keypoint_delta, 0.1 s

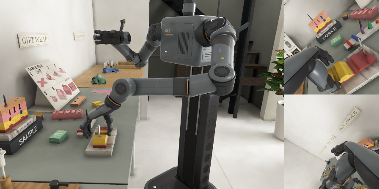R -154 17 988, 27 -9 -96, -96 6 -28, 96, tips 17 -13 122, 29 106 123, 6 107 125, -18 107 121. L -171 395 735, -1 100 0, 100 1 -2, 61, tips 17 -7 124, 27 -86 125, 6 -85 125, -16 -85 121. Base. Camera 471, 0 30 95, 100 -1 0

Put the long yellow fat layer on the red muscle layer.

R500500500 L502458499496500502505500501t500500500i500500500m500500500r500500500 B500500500
